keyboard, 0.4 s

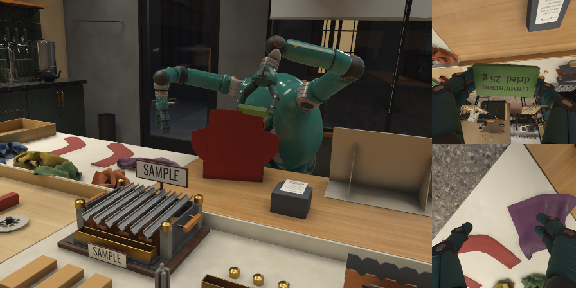R -246 380 1648, 0 100 1, 43 1 -90, 110, tips 0 -64 146, 12 63 147, -12 63 147. L 138 191 1160, -29 87 -41, 82 1 -57, 99, tips 0 61 146, 12 -55 146, -12 -55 146. Base. Camera 530, 1 26 96, 100 -4 0

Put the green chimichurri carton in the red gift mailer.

L> x15 B -18 -63 10.0
